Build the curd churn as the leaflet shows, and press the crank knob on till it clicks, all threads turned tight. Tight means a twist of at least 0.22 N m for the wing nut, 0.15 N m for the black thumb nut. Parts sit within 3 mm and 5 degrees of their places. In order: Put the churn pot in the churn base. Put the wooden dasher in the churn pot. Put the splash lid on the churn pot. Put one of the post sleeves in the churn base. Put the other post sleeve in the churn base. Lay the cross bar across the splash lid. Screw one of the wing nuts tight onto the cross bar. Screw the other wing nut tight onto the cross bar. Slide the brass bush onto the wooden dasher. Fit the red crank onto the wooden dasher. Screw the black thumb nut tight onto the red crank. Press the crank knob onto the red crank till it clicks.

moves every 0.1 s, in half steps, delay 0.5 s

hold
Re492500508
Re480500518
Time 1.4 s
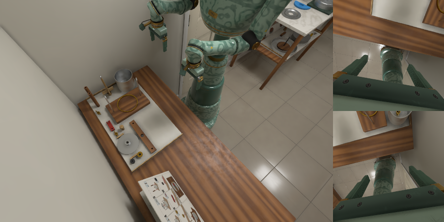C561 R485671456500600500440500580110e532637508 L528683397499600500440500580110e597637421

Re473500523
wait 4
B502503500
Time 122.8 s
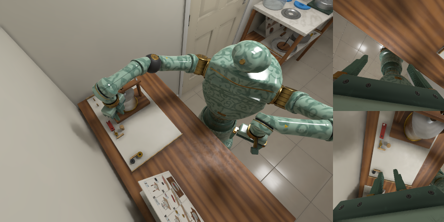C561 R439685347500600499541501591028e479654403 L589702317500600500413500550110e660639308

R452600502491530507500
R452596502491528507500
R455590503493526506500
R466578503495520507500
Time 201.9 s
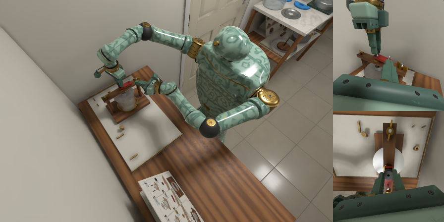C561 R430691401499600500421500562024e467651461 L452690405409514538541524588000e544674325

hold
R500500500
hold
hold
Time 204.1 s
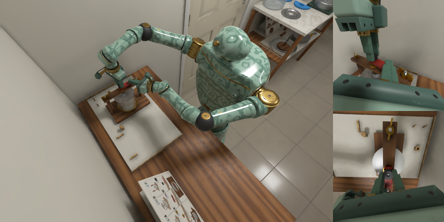C561 R430693401499600499421500562024e467652462 L442693409409514539541526587000e540676334

hold
L502500501
L502502501
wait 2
L500500500
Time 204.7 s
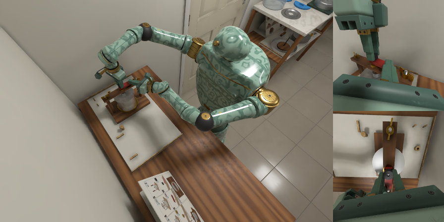C561 R430693401499600499421500562024e467652462 L442693409409514539541525588000e540677334

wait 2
R500500500501542498500
R502500501501586498500 L502500501
R503500499500598500500 L502502501
R503500499500598500500
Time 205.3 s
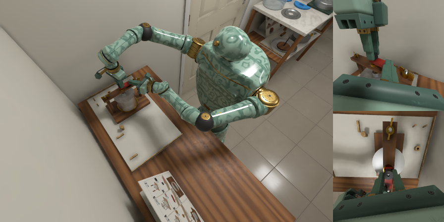C561 R430693401499600499421500562024e467652462 L442694409409514539541525588000e540677334

R502500501501600498500
R500500500501600498500 L500500500
R500500500501598498500e504490495
R502500501500598500500e499502502 L500502500
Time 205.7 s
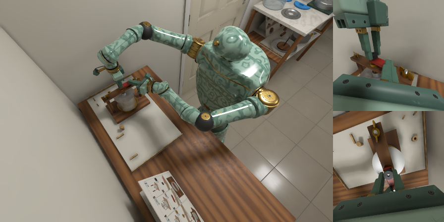C561 R430693401500600499445500583024e468650461 L442694409409514539541525588000e540677334

R502502501500600500500
R502502501501592498500
R502500501501558498500
R502500501501520498510 L500502500
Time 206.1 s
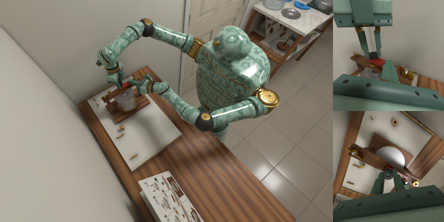C561 R430693400500600499518501598024e470645461 L442694409409513539541525588000e540678334

R502500501501502498509
hold
hold
R500500500500498500500
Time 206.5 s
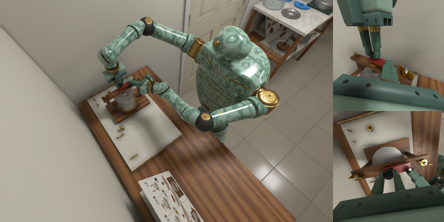C561 R430693400500600499583501556024e470643460 L442694409409513539541525588000e540678334

R500500500499492502500 L502500501
R501498503499478502500 L502502501
R501498503500444500500
R502500501500410500500 L500500500
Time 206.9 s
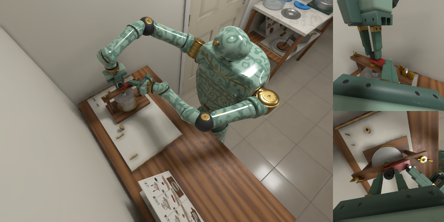C561 R430693401501600499585500553033e471643460 L442695409409513539541525588000e540678334

R500500500499396502500
R500500500499394502500
R500498500500392500500
R502498501500394500500 L502502501
